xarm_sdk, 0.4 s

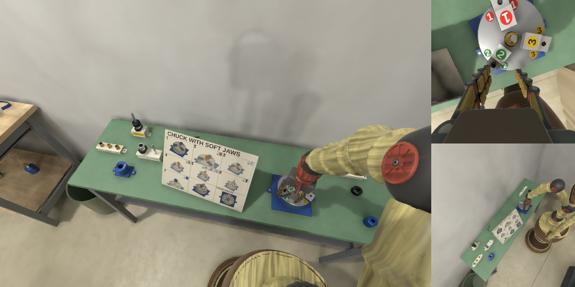R 416 -33 119, 1 0 -100, -33 -94 0, 57. Base. Camera 47 208 922, 58 12 -81, 21 -98 0
arm.set_servo_cartesian([415.7, -32.8, 119.0, -180.0, -0.4, -19.2])
arm.set_gripper_position(367)
base.move(0.0, 0.0, 0.0)

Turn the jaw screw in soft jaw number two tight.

arm.set_servo_cartesian([444.3, -50.2, 118.0, -179.9, -0.2, -19.3])
arm.set_gripper_position(366)
base.move(0.0, 0.2, 0.0)
